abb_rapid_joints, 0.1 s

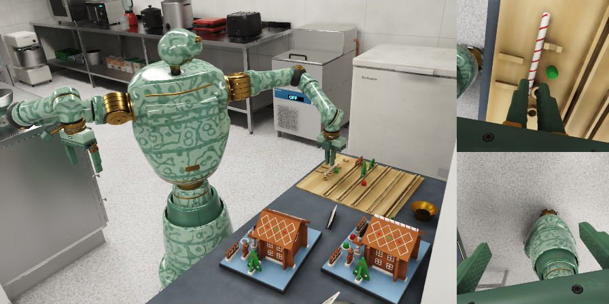R joints 152 80 -117 126 159 -132 144, 360 -361 322, 0 0 -100, -76 -65 0, 110. L joints 110 111 -120 110 103 -84 -33, 275 565 56, 0 0 -100, 85 52 0, 12. Torso joints 256. Base. Camera 1494 -182 871, -86 22 -47, 29 95 -9
T_ROB_R: MoveAbsJ [152.5,79.7,-116.5,126.0,159.2,-131.5,144.4], vmax, fine, tool0;
T_ROB_R: g_MoveTo 110.0;
T_ROB_L: MoveAbsJ [110.3,111.1,-120.4,109.5,103.3,-83.8,-33.2], vmax, fine, tool0;
T_ROB_L: g_MoveTo 11.7;
Set_torso [255.6];
Set_base [0.0,0.0,0.0];

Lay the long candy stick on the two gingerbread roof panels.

T_ROB_L: MoveAbsJ [110.2,111.0,-120.7,109.4,103.1,-83.4,-33.3], vmax, fine, tool0;
Set_base [-0.1,0.0,0.0];
